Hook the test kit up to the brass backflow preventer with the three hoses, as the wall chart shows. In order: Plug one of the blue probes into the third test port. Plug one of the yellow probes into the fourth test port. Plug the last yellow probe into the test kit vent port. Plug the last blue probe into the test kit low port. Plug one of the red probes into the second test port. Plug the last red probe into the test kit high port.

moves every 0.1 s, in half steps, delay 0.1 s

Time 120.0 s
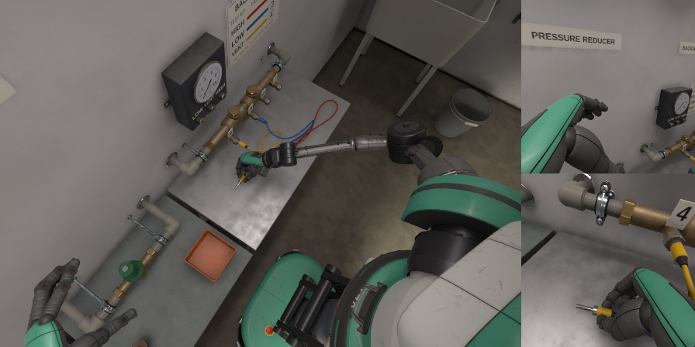C566 R501742352474591469423500563002t516534625i516558625m506544567r490541559l478540553e609661344 L449625252522565573571541442096t515512623i521394624m504394625r487393622l472396602e494659151

R502512501t500510497i501491497m500501498r499501499l500501499
Rt500512496i501489496m500501498r499501498l500501499
Rt500514496i502488496m500501498l500501498
Rt500515495i502486495r500501498
Rt500517495i502485495m500500499
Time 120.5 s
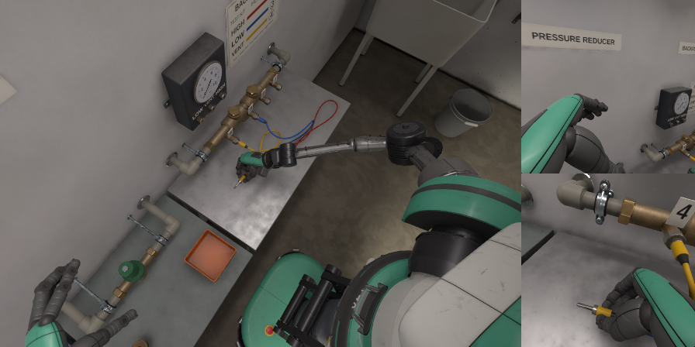C566 R501742352474591469423499564002t517534625i516557625m507545564r490542557l478542552e609661344 L449625252522565573571541442096t515512623i521394624m504394625r487393622l472396602e495659151

Rt500517494i502484494r500501499
hold
Rr500501500
Rt500514495i502487495
R503510499t499511497i501491497
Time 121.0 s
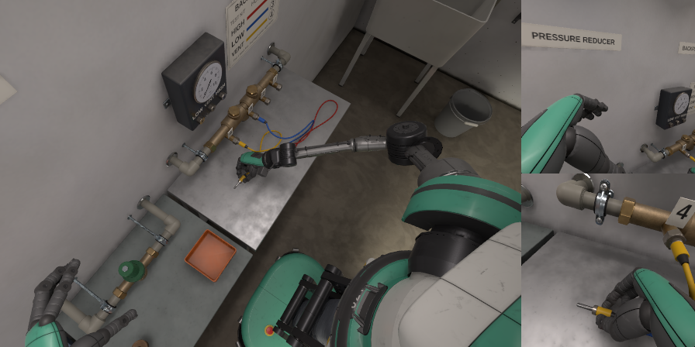C566 R501742352474591469423499564002t517534625i516557625m507545563r490543556l478542551e609661344 L449625252522565573571541442096t515512623i521394624m504394625r487393622l472396602e495659151

Rt499509498i501493498
Rt499507498i501495498m500500501r500500501l501500501
Rt499507498i501496499m500499502r500499502l501499502
Rt499506498i501496499m500499503r500499503
Rt499505499i500497500m500499503r500499503l500499503
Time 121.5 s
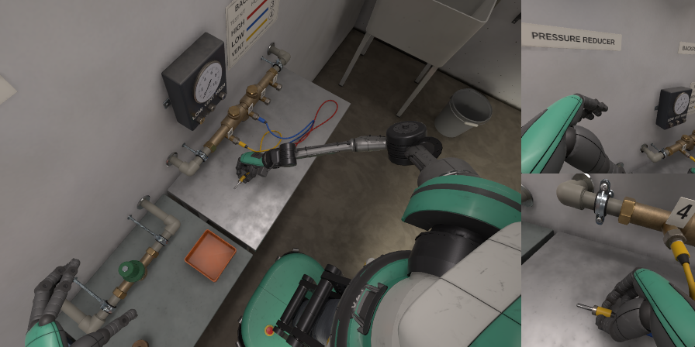C566 R501742352474591469423499564003t516533625i516558625m507545564r490542557l479541552e609661344 L449625252522565573571541442096t515512623i521394624m504394625r487393622l472396602e494659151

Ri500496499m500500503r500499503
Rt499504499m500500503l500499502
Ri500496499m500500503r500499502l501499502
Ri500497499
Rm500500502r500500502
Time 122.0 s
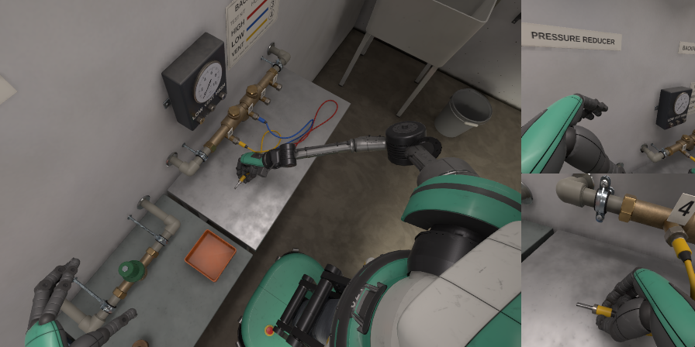C566 R501743352474591469423500564003t516533625i516558626m507544569r490541561l479539556e609661344 L449625252522565573571541442096t515512623i521394624m504394625r487393622l472396602e494659151

R500506500l500500501
Rt499503499l500500501
Ri500498499m500500501r500500501l500500501
hold
hold
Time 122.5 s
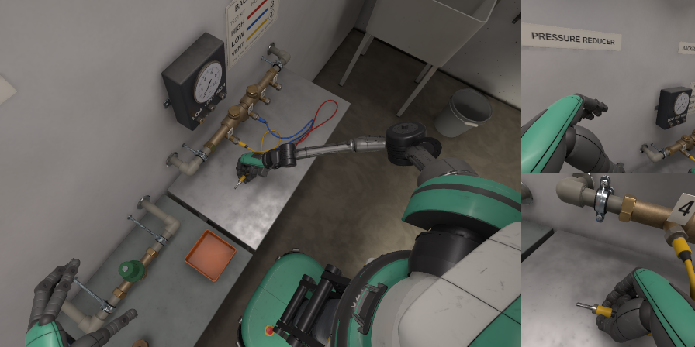C566 R501743352474591469423500564003t516533624i516558626m507544571r490541563l479539557e608661344 L449625252522565573571541442096t515512623i521394624m504394625r487393622l472396602e494659151

hold
Rt500509498i501492498
R500502500t501517495i503485495m500500499r500500499l500500499
Rt502525491i504477490m500500497r500500497l501501498
R501502498t502524490i505475489
R501496498m500500497r500500497l501501498
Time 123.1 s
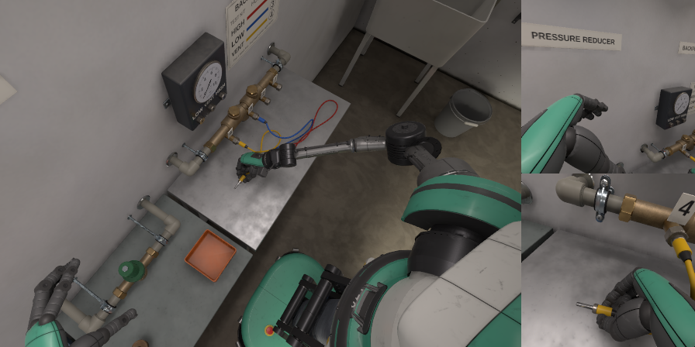C566 R501743352474591469423500564000t516536624i518558626m507544569r490541562l479540556e608661344 L449625252522565573571541442096t515512623i521394624m504394625r487393622l472396602e494659151

R499488497t502523491m500500497r500500497l500500498
R499480494t502520493i504479491m500500497l500500498
R498474492t501513496i502486495m500500497r500501497l500500498
R500476493t501512496i502487495m500500497l500501498
R499482494t501511497i502488496
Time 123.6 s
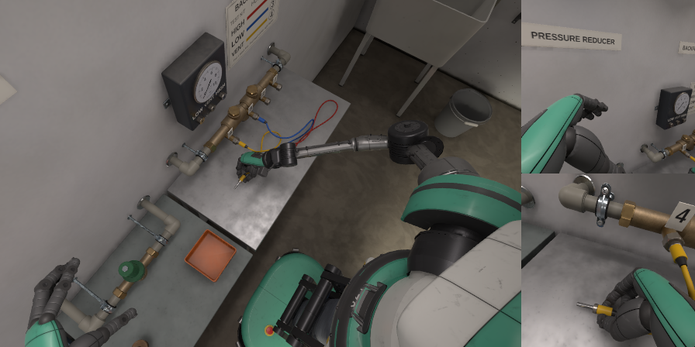C566 R501739351474591468423500564001t515535624i516558626m507544565r490541558l479540553e610660345 L449625252522565573571541442096t515512623i521394624m504394625r487393622l472396602e494659151

R498488496t501514496i502486495m500501498r499501499l500501499
Rt502516495i503483494r499501499l500501499
R499496502t502514495i503486495
R501498503501500498500t502516494i503483493r500501499
Rt502518493i503481492
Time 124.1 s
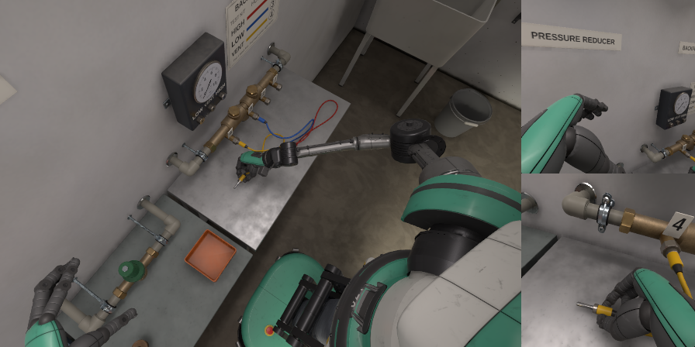C566 R501738350474591468423500564001t516535624i517558626m507545563r490543556l478542551e611659345 L449625252522565573571541442096t515512623i521394624m504394625r487393622l472396602e494659151

R500498500t502521492i503479491
R500498500501498498500t502523491i504478490
Rt503524490i505476489
R500498500
hold
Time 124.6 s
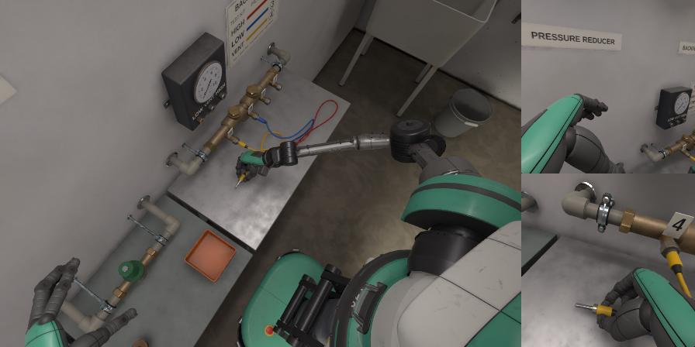C566 R501738350474591468423500563001t515535624i516557625m507545563r490543556l478542551e611659345 L449625252522565573571541442096t515512623i521394624m504394625r487393622l472396602e494659151

hold
hold
hold
hold
hold
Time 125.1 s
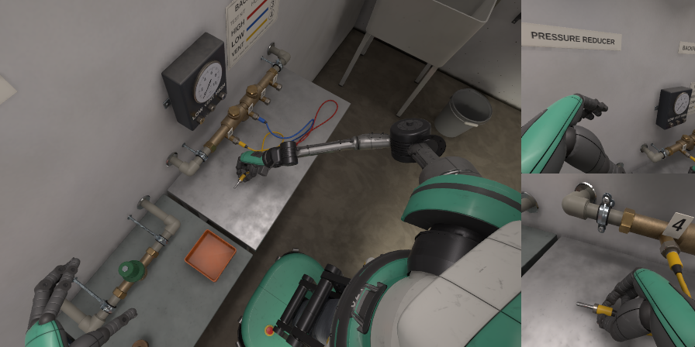C566 R501738350474591468423500563001t516535624i516557625m507545563r490543556l478542551e611659345 L449625252522565573571541442096t515512623i521394624m504394625r487393622l472396602e494659151

hold
R499498494501502498500
R497498486501504498500
R493496474501508498500
R491492466501512498500
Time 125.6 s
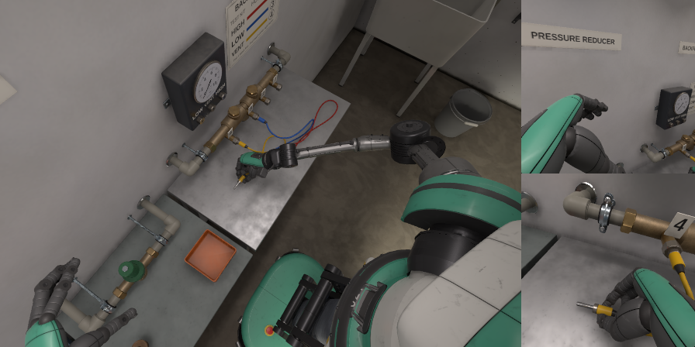C566 R500737348474591469425500566001t516535624i516557625m507545563r490543556l478542551e611661344 L449625252522565573571541442096t515512623i521394624m504394625r487393622l472396602e494659151

R491484461501516498500
R493474462500518500500
R496460469497520501500
R499450480494524501500t503520492i504480491
R500442488490528501500t502513496i502487495
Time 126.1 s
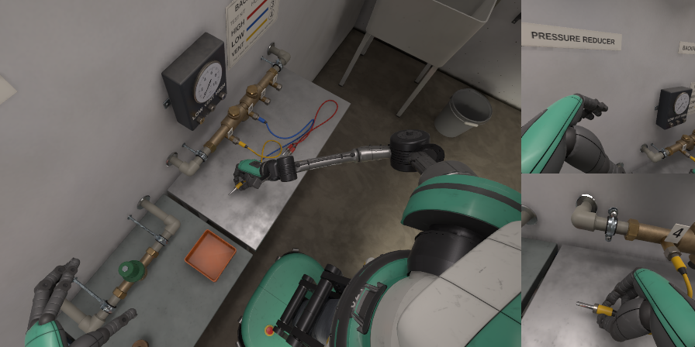C566 R499729339468591473438502578001t516535624i516557625m507545563r490543556l478542551e613665341 L449625252522565573571541442096t515512623i521394624m504394625r487393622l472396602e494659151

R503438495487530501500t502512497i502488496e508492505
R504436500487532501500t502514495i502485494e507490507
R506436506487534501500t503517494i503482493e504492505
R506440509487534501500t504519493i504480492e502496504
R505442510486534503500t504521492i504478491e498496503
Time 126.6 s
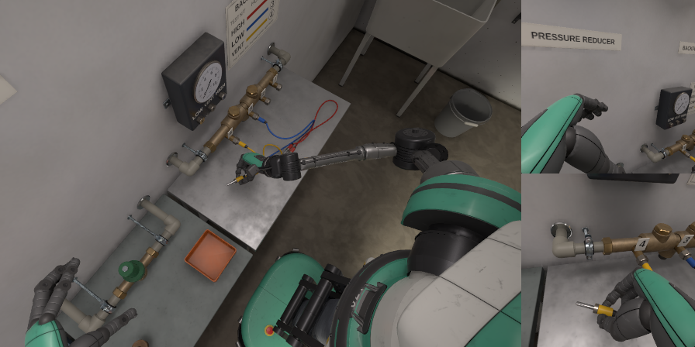C566 R500712340458587473463511592001t515535624i516558626m507545563r490543556l478542551e614663342 L449625252522565573571541442096t515512623i521394624m504394625r487393622l472396602e494659151

R505442515486534503500t504524491i504476489
R505442518487534501500i501476488
R506446520486534500500t506523491
R504450519487532501500i504476489
R503470514493520500500
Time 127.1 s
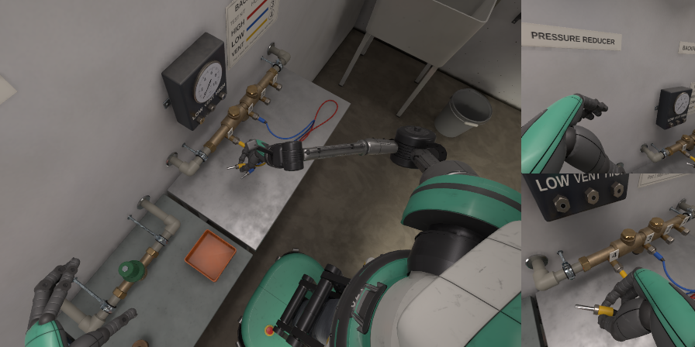C566 R501698345448582477493523597001t514536624i517557625m507545563r490543556l478542551e613663342 L449625252522565573571541442096t515512623i521394624m504394625r487393622l472396602e494659151

R502488504498508499500
R500498500
R500500500500500500500
R500500500
hold
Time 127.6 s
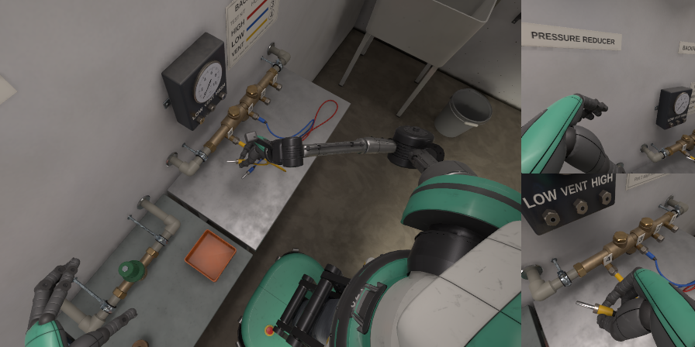C566 R501696345447582478496524597001t515535624i516557625m507545563r490543556l478542551e612663342 L449625252522565573571541442096t515512623i521394624m504394625r487393622l472396602e494659151

hold
R502494501498504499500
R504488505496508500500
R505478510492516497500
R506468516490522494500
R508460521487528494500
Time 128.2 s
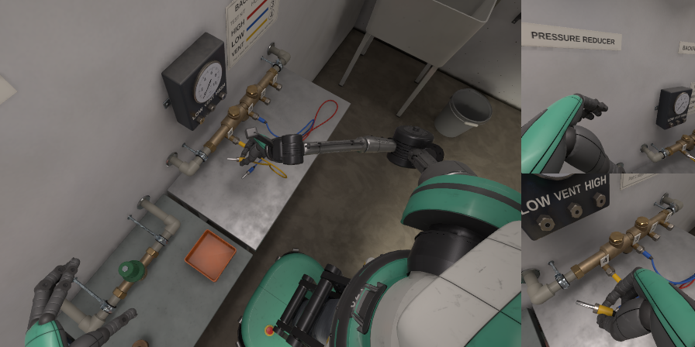C566 R502693347447582479504528596001t516535624i516557625m507545563r490543556l478542551e610663343 L449625252522565573571541442096t515512623i521394624m504394625r487393622l472396602e494659151

R507456526485532493500
R505456529484532492500e465492506
R503458528484532492500e462490507
R499462531485534493500
R497468531485534493500
